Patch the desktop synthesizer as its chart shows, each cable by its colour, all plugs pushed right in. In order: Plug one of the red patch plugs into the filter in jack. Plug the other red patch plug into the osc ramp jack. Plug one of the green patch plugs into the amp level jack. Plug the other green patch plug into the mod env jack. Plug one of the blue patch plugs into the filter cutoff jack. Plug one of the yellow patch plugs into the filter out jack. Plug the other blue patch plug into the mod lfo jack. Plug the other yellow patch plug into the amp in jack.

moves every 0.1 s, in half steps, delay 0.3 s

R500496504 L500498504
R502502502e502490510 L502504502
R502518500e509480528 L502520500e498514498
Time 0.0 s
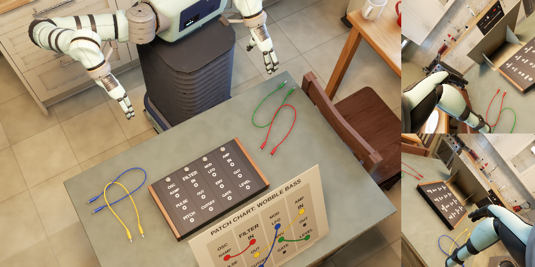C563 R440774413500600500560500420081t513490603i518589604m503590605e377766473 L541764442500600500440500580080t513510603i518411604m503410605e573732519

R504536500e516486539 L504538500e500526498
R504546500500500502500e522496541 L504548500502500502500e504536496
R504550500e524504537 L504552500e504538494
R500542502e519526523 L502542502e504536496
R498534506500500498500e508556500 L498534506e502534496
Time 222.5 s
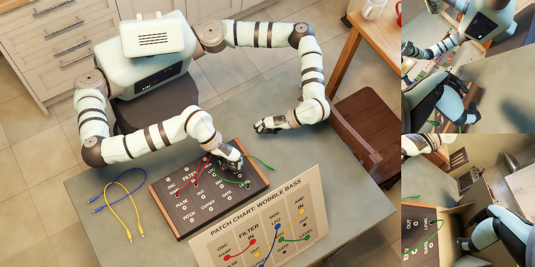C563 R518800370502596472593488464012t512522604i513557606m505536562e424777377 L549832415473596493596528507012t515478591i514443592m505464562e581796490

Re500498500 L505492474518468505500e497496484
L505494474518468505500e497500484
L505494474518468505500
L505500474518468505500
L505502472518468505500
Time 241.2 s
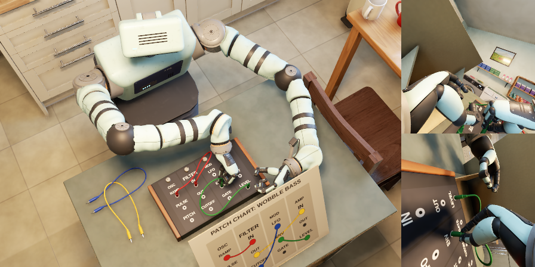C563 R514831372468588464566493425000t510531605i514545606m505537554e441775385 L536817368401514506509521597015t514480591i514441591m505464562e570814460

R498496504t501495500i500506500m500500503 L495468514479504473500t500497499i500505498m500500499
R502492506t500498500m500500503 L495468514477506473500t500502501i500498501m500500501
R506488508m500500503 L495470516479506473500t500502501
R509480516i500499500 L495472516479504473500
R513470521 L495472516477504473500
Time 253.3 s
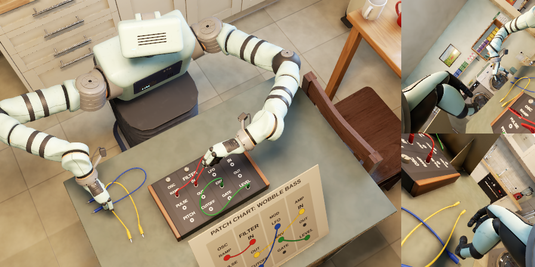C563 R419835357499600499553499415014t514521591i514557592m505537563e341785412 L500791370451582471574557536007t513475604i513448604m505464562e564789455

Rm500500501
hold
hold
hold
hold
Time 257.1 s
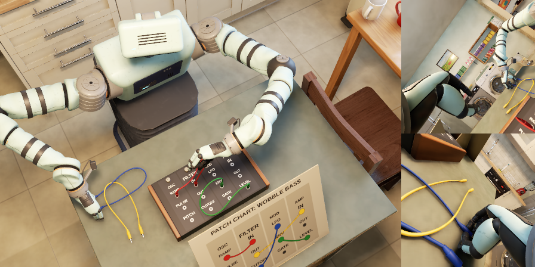C563 R410853356500600500552500415001t515528590i516547590m505537561e339786415 L493790368451581468576558529012t513478605i513444606m505463562e561789451

hold
R500496504t501505499i501495499m500500497
R500490504t501505498
R500482502t501505498
R500474502t501506498i501494498m500500498
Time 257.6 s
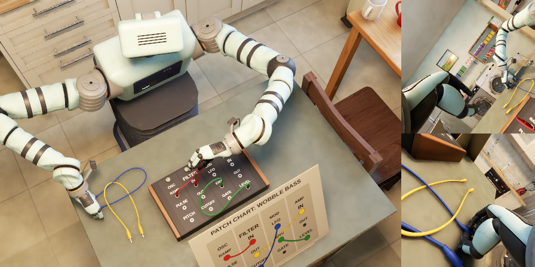C563 R410853356500600500552500415001t515529590i516547590m506537558e339786415 L493790368451581468576558529012t513478605i513444606m505463562e560789451

R500472504i501494497
R500474504m500501498
hold
hold
R500496502
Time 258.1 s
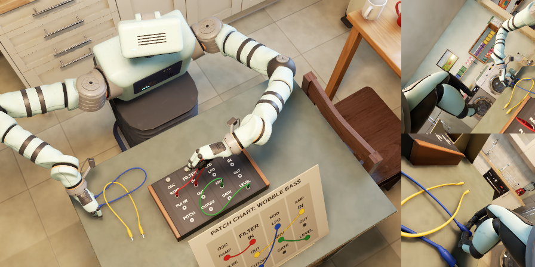C563 R410848356500600500552500415000t515529590i516547592m506537554e338786417 L493790368451581468576558529012t513478605i513444606m505463562e561789451

hold
hold
hold
hold
hold
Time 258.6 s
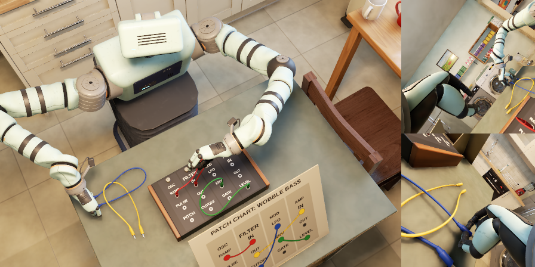C563 R410847356500600500552500415000t515529590i516547592m506538553e338786417 L493790368451581468576558529012t513478605i513444606m505463562e561789451

hold
hold
R502496502
hold
hold
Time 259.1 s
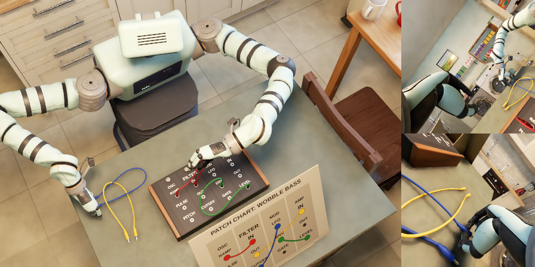C563 R410847356500600500552500415000t515529590i516547592m506538553e338786417 L493790368451581468576558529012t513478605i513444606m505463562e561789451

hold
hold
hold
hold
hold
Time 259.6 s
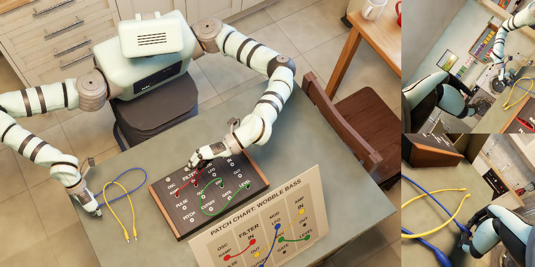C563 R410847356500600500552500415000t515529590i516547592m506538553e338786417 L493790368451581468576558529012t513478605i513444606m505463562e561789451

hold
hold
hold
hold
hold
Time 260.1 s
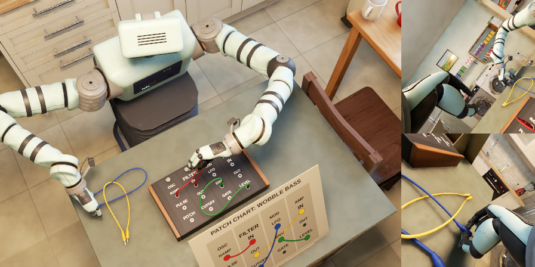C563 R410847356500600500552500415000t515529590i516547592m506538553e338786417 L493790368451581468576558529012t513478605i513444606m505463562e561789451

hold
hold
hold
hold
hold
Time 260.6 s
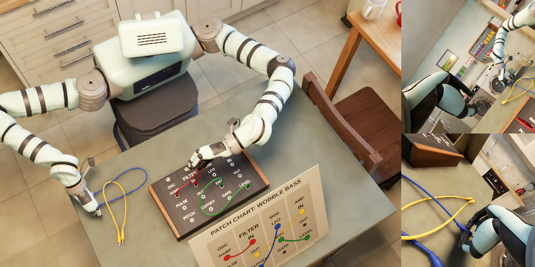C563 R410847356500600500552500415000t515529590i516547592m506538553e338786417 L493790368451581468576558529012t513478605i513444606m505463562e561789451

hold
hold
hold
hold
hold
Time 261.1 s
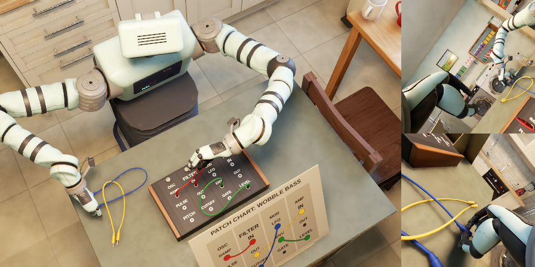C563 R410847356500600500552500415000t515529590i516547592m506538553e338786417 L493790368451581468576558529012t513478605i513444606m505463562e561789451

hold
hold
hold
hold
hold
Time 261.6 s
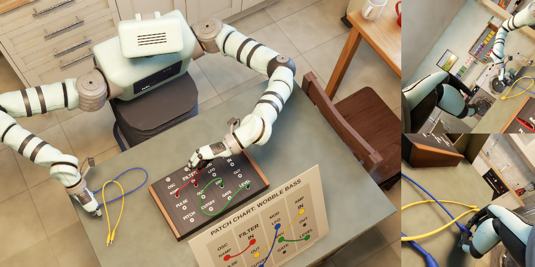C563 R410847356500600500552500415000t515529590i516547592m506538553e338786417 L493790368451581468576558529012t513478605i513444606m505463562e561789451

Ri501493496
hold
hold
hold
hold
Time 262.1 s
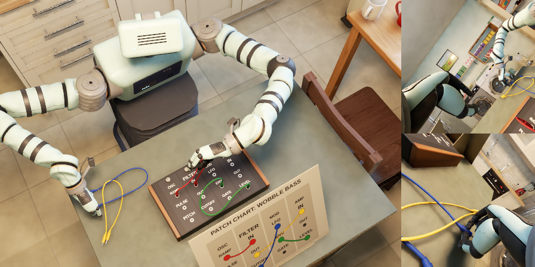C563 R410847356500600500552500415000t515529590i516546592m506538553e338786417 L493790368451581468576558529012t513478605i513444606m505463562e561789451

hold
hold
hold
hold
hold
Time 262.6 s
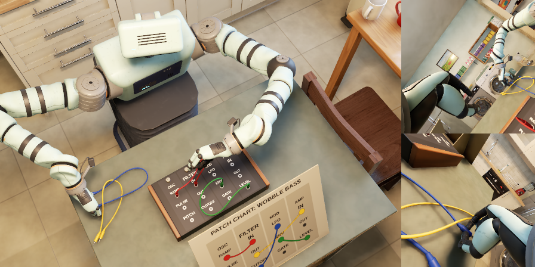C563 R410847356500600500552500415000t515529590i516546592m506538553e338786417 L493790368451581468576558529012t513478605i513444606m505463562e561789451

hold
hold
hold
hold
hold
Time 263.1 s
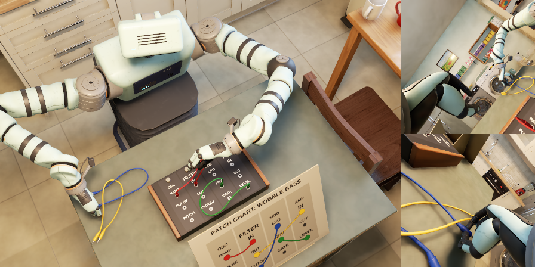C563 R410847356500600500552500415000t515529590i516546592m506538553e338786417 L493790368451581468576558529012t513478605i513444606m505463562e561789451

hold
hold
hold
hold
hold
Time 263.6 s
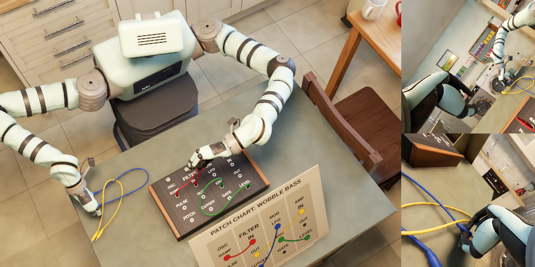C563 R410847356500600500552500415000t515529590i516546592m506538553e338786417 L493790368451581468576558529012t513478605i513444606m505463562e561789451

hold
hold
hold
hold
Rt502505498
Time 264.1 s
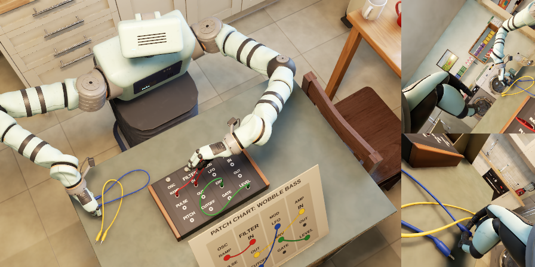C563 R410847356500600500552500415000t515529590i516546592m506538553e338786417 L493790368451581468576558529012t513478605i513444606m505463562e561789451

hold
hold
hold
hold
hold
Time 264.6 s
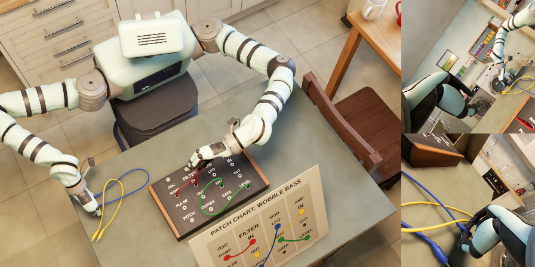C563 R410847356500600500552500415001t516529590i516546591m506538553e338786417 L493790368451581468576558529012t513478605i513444606m505463562e561789451

hold
hold
hold
hold
hold
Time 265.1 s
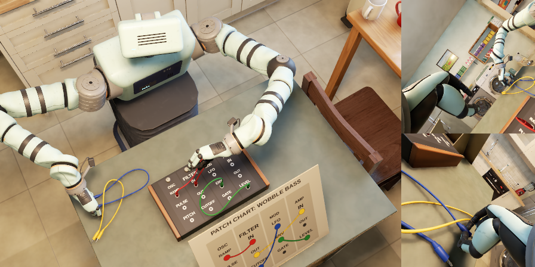C563 R410847356500600500552500415001t516529590i516546591m506538553e338786417 L493790368451581468576558529012t513478605i513444606m505463562e561789451

hold
hold
hold
hold
hold
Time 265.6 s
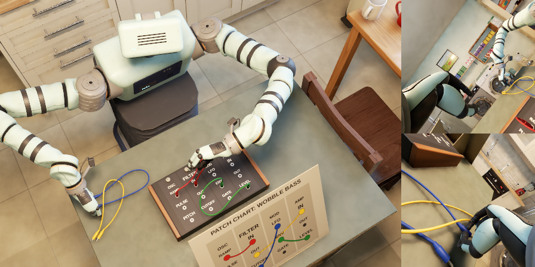C563 R410847356500600500552500415001t516529590i516546591m506538553e338786417 L493790368451581468576558529012t513478605i513444606m505463562e561789451

hold
hold
hold
hold
hold
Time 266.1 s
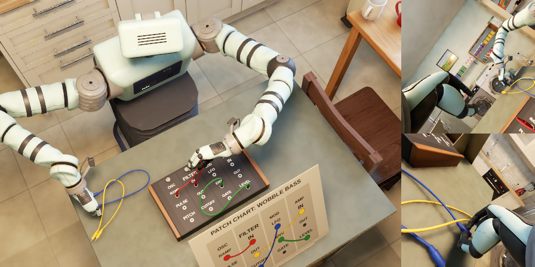C563 R410847356500600500552500415001t516529590i516546591m506538553e338786417 L493790368451581468576558529012t513478605i513444606m505463562e561789451

hold
hold
hold
hold
hold
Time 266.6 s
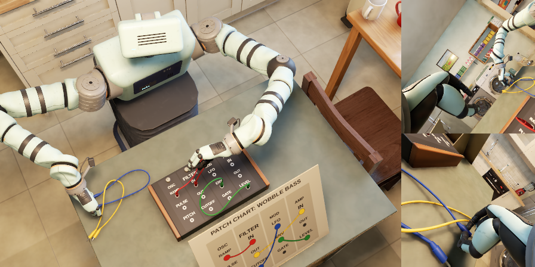C563 R410847356500600500552500415001t516529590i516546591m506538553e338786417 L493790368451581468576558529012t513478605i513444606m505463562e561789451

hold
hold
hold
Rt499506498
hold
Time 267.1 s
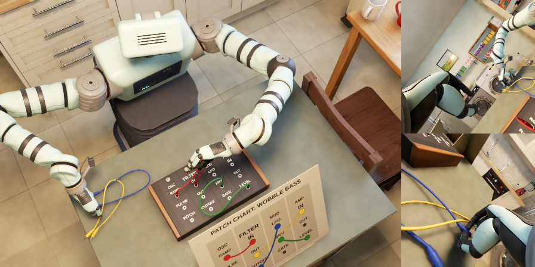C563 R410847356500600500552500415001t516529590i516546591m506538553e338786417 L493790368451581468576558529012t513478605i513444606m505463562e561789451

hold
hold
hold
hold
hold
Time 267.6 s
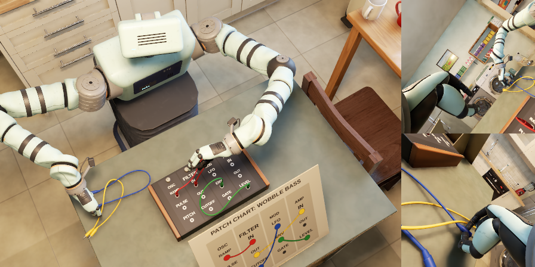C563 R410847356500600500552500415001t515529591i516546591m506538553e338786417 L493790368451581468576558529012t513478605i513444606m505463562e561789451

hold
hold
hold
hold
hold
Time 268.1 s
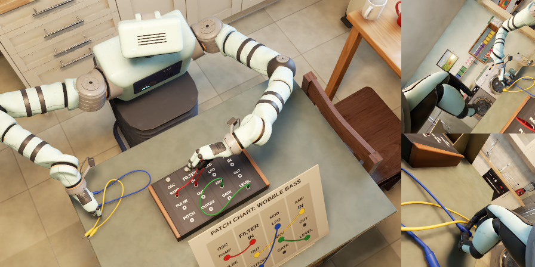C563 R410847356500600500552500415001t515529591i516546591m506538553e338786417 L493790368451581468576558529012t513478605i513444606m505463562e561789451

hold
hold
hold
hold
hold
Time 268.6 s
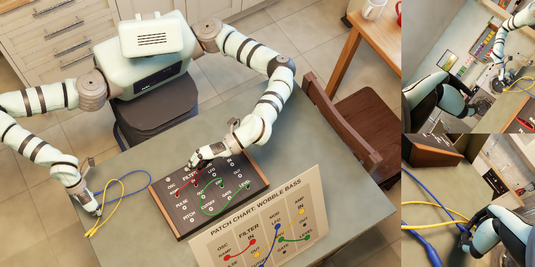C563 R410847356500600500552500415001t515529591i516546591m506538553e338786417 L493790368451581468576558529012t513478605i513444606m505463562e561789451

hold
hold
hold
hold
hold
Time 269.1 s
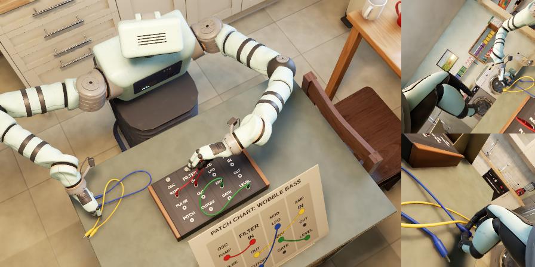C563 R410847356500600500552500415001t515529591i516546591m506538553e338786417 L493790368451581468576558529012t513478605i513444606m505463562e561789451

hold
hold
hold
hold
Rt502506498i501494496
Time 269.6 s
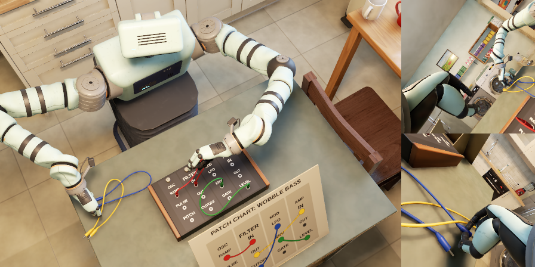C563 R410847356500600500552500415001t515529591i516546591m506538553e338786417 L493790368451581468576558529012t513478605i513444606m505463562e561789451

hold
hold
hold
hold
hold
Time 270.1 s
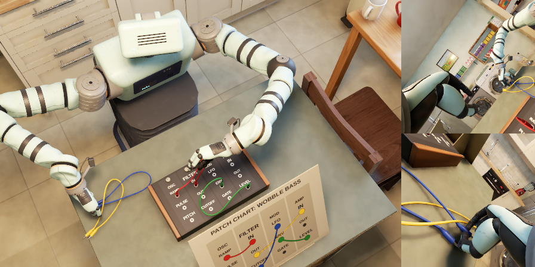C563 R410847356500600500552500415001t515528591i516546591m506538553e338786417 L493790368451581468576558529012t513478605i513444606m505463562e561789451

hold
hold
hold
hold
hold
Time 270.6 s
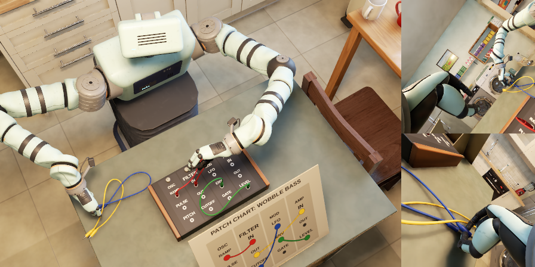C563 R410847356500600500552500415001t516528591i516546591m506538553e338786417 L493790368451581468576558529012t513478605i513444606m505463562e561789451

hold
hold
hold
hold
hold
